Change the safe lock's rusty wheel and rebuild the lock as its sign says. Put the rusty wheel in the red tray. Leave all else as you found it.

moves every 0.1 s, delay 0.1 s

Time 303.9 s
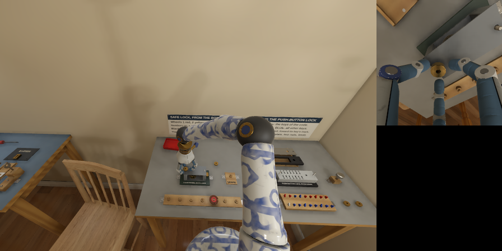C540 R497680373502600500537499407035t500474646i522513646m478513646e545572327

hold
hold
Rt500502500i497499500m502499500
R500500501t500504500i496498500m504498500
Ri496498500
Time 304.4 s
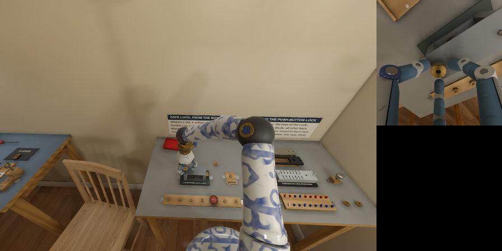C540 R497680373502600500541499409033t500475646i521512647m479512646e545573327

Rt500504500i496497500m504498500
R500499500t500504500i496497500m504498500
Rt500504500i496497500m504498500
Rt500504500i496498500m504497500
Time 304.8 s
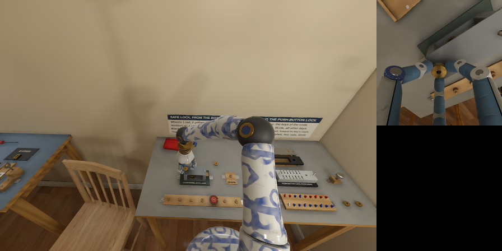C540 R497680374502600500541499409023t500480646i517509647m483510647e545573327

Rt500502499i496498498m504497498
Rt500509496i487493493m513492493
R501500500500502500500t500516491i479488486m521488486
R500500500500512500500t500518490i477487484m523486484
R500499500500524500500i478487485m522486485
R500499500500539500500t500512494i485491491m515489491
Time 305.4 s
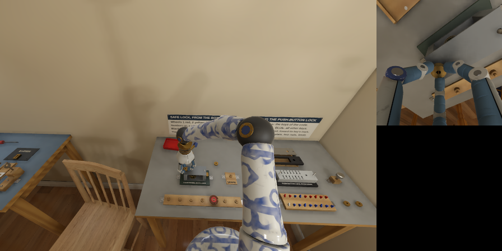C540 R497681374502600500538499408019t500482646i514508646m485510646e545572327

R500499500500552500500t500512495m514489492
R500499500500557500500t500513494i484490491m515489491
R501499500499558500500t500515493i482489489m518487489
R501499501499558501500t500517492i480487487m520486487
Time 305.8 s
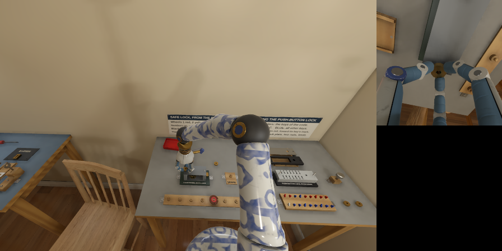C540 R497681374501600499466500406019t500482646i514508646m485510646e540569325

R501500500500558500500t500518491i479487486m521485486
R501500500500558500500t500517491
R501500500499558500500
R501499500499558500500
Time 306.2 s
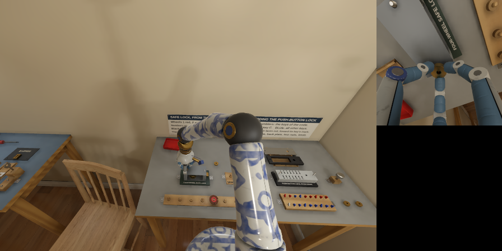C540 R497680374500600499411499454018t500482646i514509646m485510646e533566323

R501500500499559500500
R501500500499559500500
R501500499499558500500
R501500499499558500500
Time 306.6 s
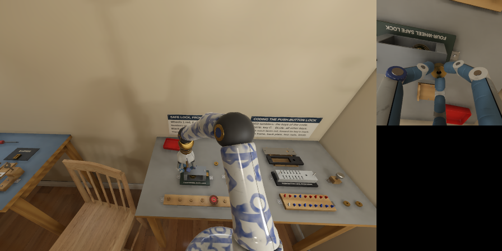C540 R497680374498600499412499547018t500482645i514509646m485510646e527564320

R501500499500557500500
R501500499499558499500
R501500499499559500500
R501500499499558500500
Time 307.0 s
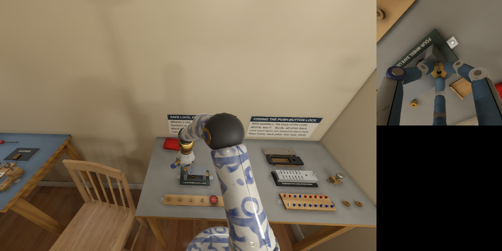C540 R497680374498600500478499598018t500482646i514509646m486510646e519563317

R501500499500558500500
R501500498500559499500i479486485m519484486
R500500498499557500500
R500500499499546500500
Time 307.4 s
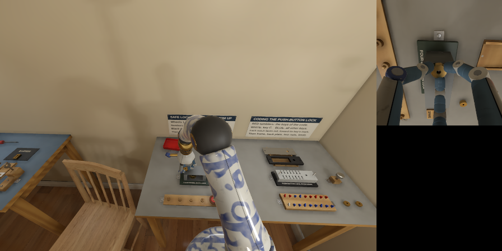C540 R497680374499600502551499586018t500482646i514508646m486510646e511563314

R500500499500533500500
R500500499500518499500t500515492i481489488m516486489
Rt500512494i485491492m512488492
Rt500513494i484490491m513487491
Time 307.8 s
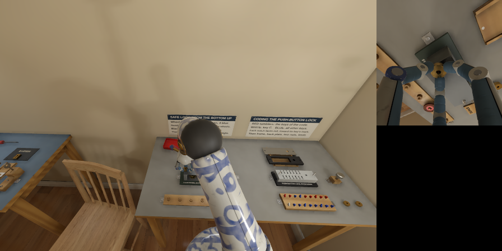C540 R497680374500600502592499540018t500482646i515508646m486509646e506564312

Rt500516492i482489489m516486489
R500500499500501500500t500521489i476485483m522483484
R500500499500508500500t500527483i468481474m530479475
R500500499500516500500t500528483i467480473m530479474
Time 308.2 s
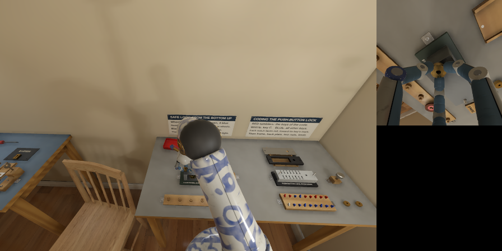C540 R497680374500600502592499539018t500482646i515508646m485509646e506564312

R500500499500519500500t500528482
R500500499500520500500m530478474
R499500499500520500500
R500500499500520500500
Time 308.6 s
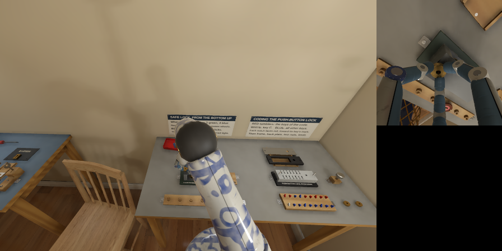C540 R497680374501600502599499514017t500482645i514508645m486509645e504564312

R500500499500520500500
R500500499499520500500
R500500499499517500500
R500500499500514500500
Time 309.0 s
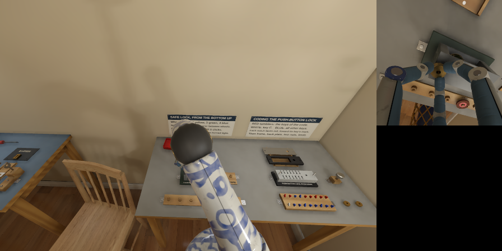C540 R497680374501600501598499482017t500482645i514508645m486509645e501565311

R500500499500513500500
R500500500500513500500
R500500500500513500500t500528483m528477475
R500500500500513500500
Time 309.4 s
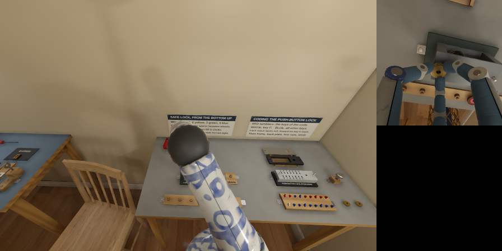C540 R497680374501600501593499463017t500482645i514507645m487509645e499566310

R500500500500513500500
R500500500500513500500
R500500500500513500500
R500500500500513500500
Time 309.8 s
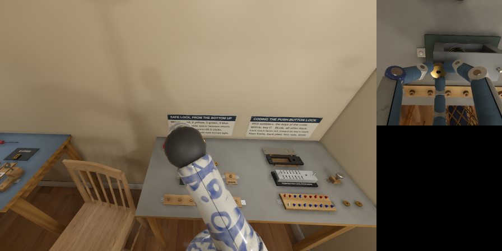C540 R497680374501600501584499446017t500482645i514507645m487509645e497566310

R500500500500510500500
R500500500500507500500m527475475
R500500500500505500500
R500500500500505500500
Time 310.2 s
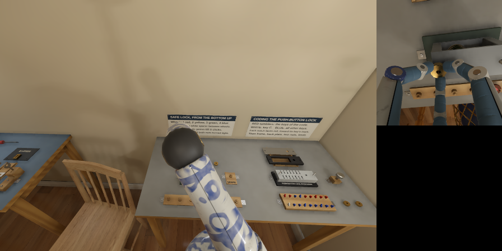C540 R497680374501600501577500437018t500482645i515506645m487510645e496567309

R500500500500505500500
R500500501500505500500
R501500501499504500500i466483473m526474475
R501500501500505500500
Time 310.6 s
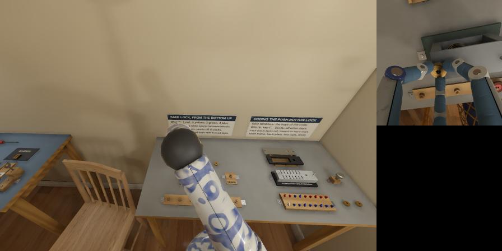C540 R497680374501600501573499431018t500482645i516506646m487509645e495567309

R501500501500505500500
R501500500500505500500t501528483m528481476
R501500500500505500500t501528483i465482472m530487478
R501500500500505500500
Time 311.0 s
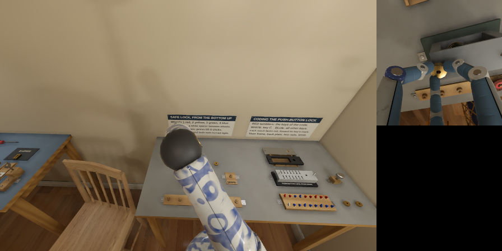C540 R497680374501600501568499427018t500482645i515507646m484501644e495568309

R501500500500505500500
R500500500500498500500t501528483i466482472m531488478
hold
R501500500
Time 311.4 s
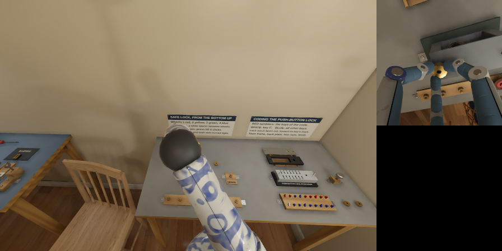C540 R497680374502600501568500427017t500483645i516507646m484502644e495568309

Rt501527483i466481472m532489478
hold
Rt500515493i481489489m518494491
Rt500500501i499500500m500499500
Rt500499500i500501500m499500500
R501500500t500499500i501501500m499500500
Rt500499499i501501500m499501500
Rt500498499i502501499m499501499
Rt500495500i505504500m495506500
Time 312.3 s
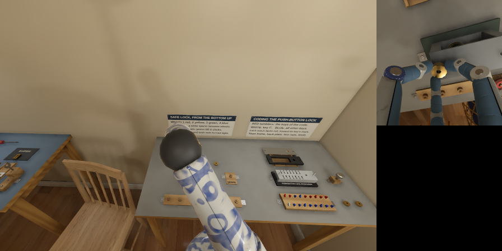C540 R497680374502600501568500427023t500480646i518508646m482503645e495568309

Rt500493500i504504500m494508500
Rt500496501m496508502
Rm499505501
Rt500501501
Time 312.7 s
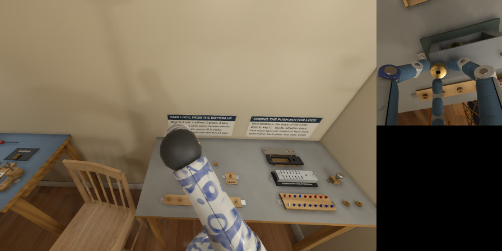C540 R497680374502600501568499427034t500474646i521512646m478509645e495568309

hold
R501496500
R502491501
R505487502500494500500
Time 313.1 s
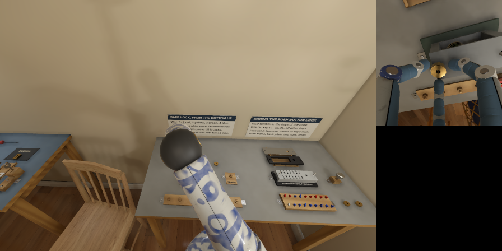C540 R498679374502600501568500427035t500474647i522512646m477512646e495567308

R510487505500484500500
R514490507500472500500
R516494508500460500500
R516497508500453500500
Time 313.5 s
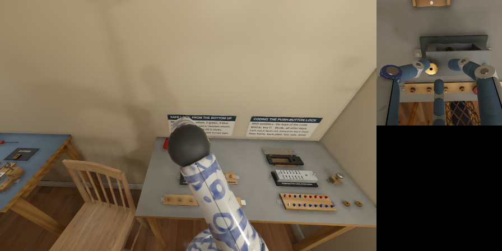C540 R501675375501600501583499444035t500474647i522512646m477512646e499564309

R517499508500451500500
R517500508500451501500
R517500508500451501500
R517499508501450500500
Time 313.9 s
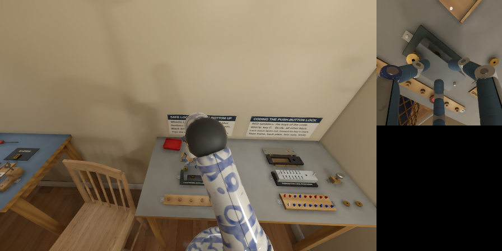C540 R509674379500600501598500520035t500474647i522512646m477512646e509563313

R516499508501451500500
R516499508500451501500
R517500508500451500500
R517500508501451500500
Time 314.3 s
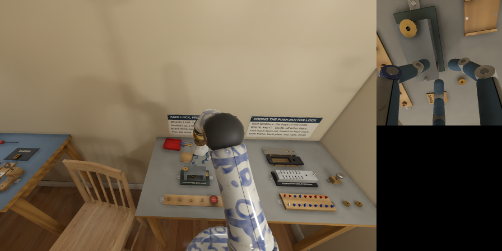C540 R516674382499600501559500580035t500474647i522512646m477512646e520562317

R516499508501451500500
R516499508500451501500
R517500508500450500500
R516500508501451500500
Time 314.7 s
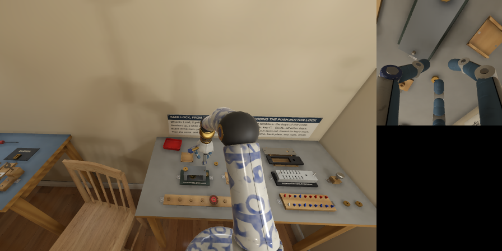C540 R523674386498600500491500600035t500474647i522512646m477512646e530563320

R516500508501451500500
R516499508500451500500
R517500508500451500500
R517500508501451500500
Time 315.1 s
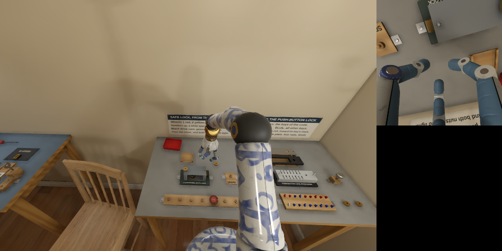C540 R530674389498600499427500568035t500474647i522512646m477512646e539566323

R516499508501451500500
R516500507501450500500
R516501508501451500500
R516504507500451500500
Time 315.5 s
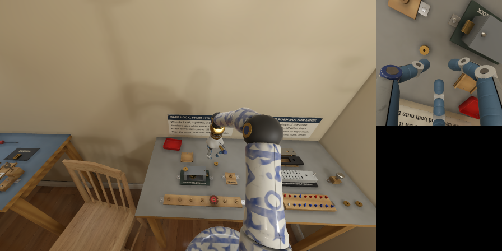C540 R536674392499600498401499512035t500474647i522512646m477512646e548569324

R514507507500451500500
R511511506501450500500
R508514504501451500500
R505516502501452500500
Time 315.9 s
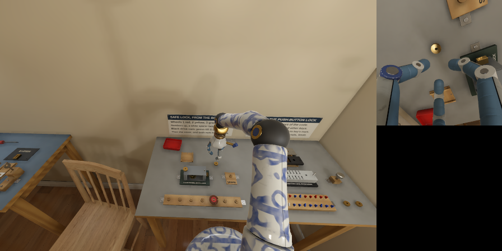C540 R542677395500600498419499442035t500474647i522512646m477512646e556575327

R502518501501451500500
R501518500501451500500
R500518500501453501500
R500517499501465501500
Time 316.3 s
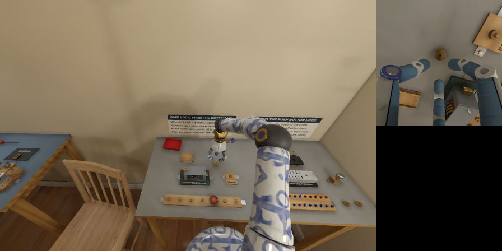C540 R544686395501600498485499401035t500474647i522512646m477512646e561581329

R500516499501482500500
R499511500
hold
hold
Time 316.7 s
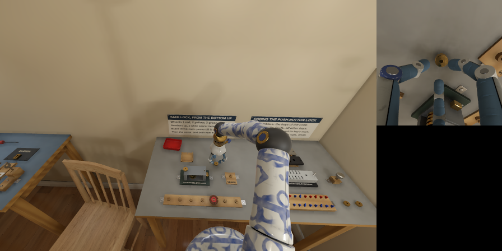C540 R543692395501600499510499400035t500474647i522512646m477512646e564585330

hold
hold
R502503500
R504507499
R506512499
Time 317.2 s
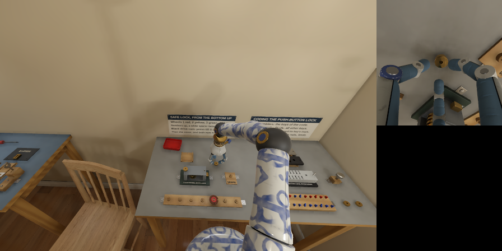C540 R544692395501600499509499400035t500474647i522512646m477512646e564586330

R505515499
R503513499
R501508500
R500504500
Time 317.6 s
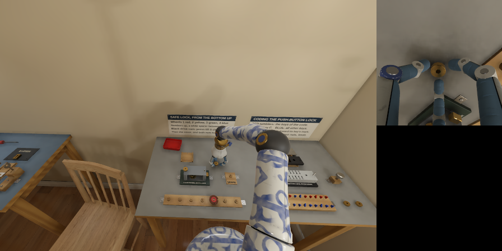C540 R545698395501600499509499400035t500474647i522512646m477512646e565589331

hold
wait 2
Rt500505500i496498500m504498500
hold
Rt500506499
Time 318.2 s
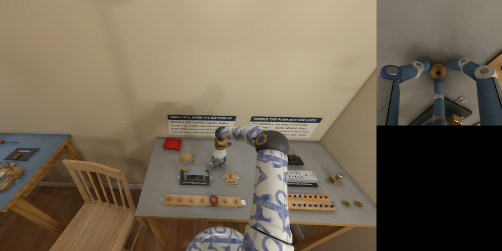C540 R545698395501600499509499400034t500475647i522512646m478512646e564589332

Rt500506500i496498500m504498500
Rt500505500i496498500m504498500
Rt500505500i496498500
Rt500499500i496498500m499500500
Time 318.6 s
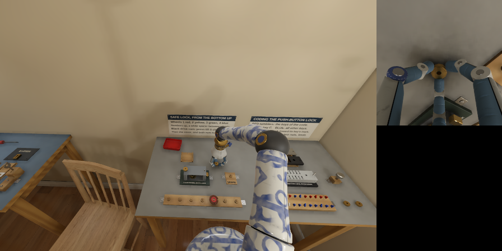C540 R545698395501600499509499400023t500482647i517510646m482510647e564589332

Rt500507497i492495496m509495496
Rt500515493i484490490m518489490
Rt500516492i484491490m519489489
R500497500t500514493i485492491m518490490
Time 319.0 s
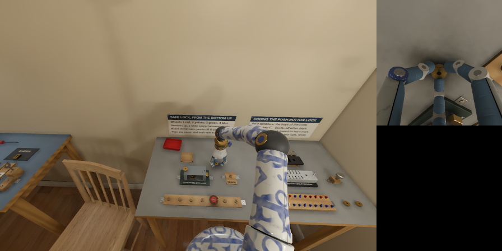C540 R545698395501600499509499400019t500484647i514508646m482510646e564589332

R500491500i486492492
R501481500
R501469500m518489490
R500462499
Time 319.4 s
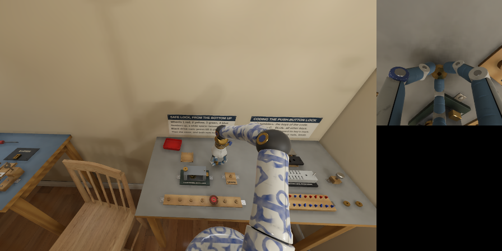C540 R546695395501600500509500400018t500484646i514508646m483510646e565587330

R499460499
R498463498500500499500i485492491m519488489
R495471494t500515492i483491489m521487487
R489480488t500517491i480489488m523486486
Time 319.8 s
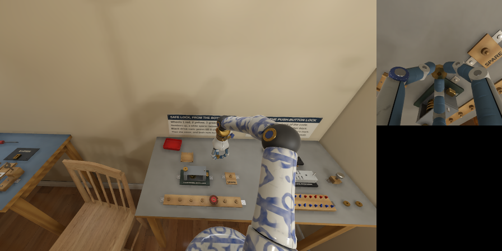C540 R545679394501600500509500400018t500484646i514508646m483510646e564578326

R484488482t500518490i480489487m525486484
R477494476t500516492i483491490m522487487
R471498470t500512494i487493493m518489490
R468500466
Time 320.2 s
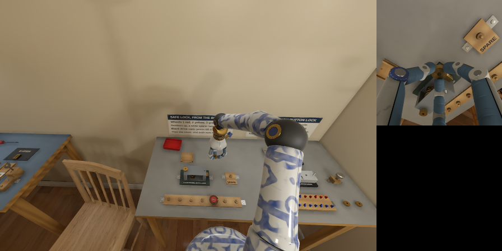C540 R539673387502600500509500400018t500485646i513508645m483510646e562570321

R470500467t500513493i486492492m520488489
R477499474
R484499483t499515492i483491490m522487487
R491500491t499513494i487493493m518489490
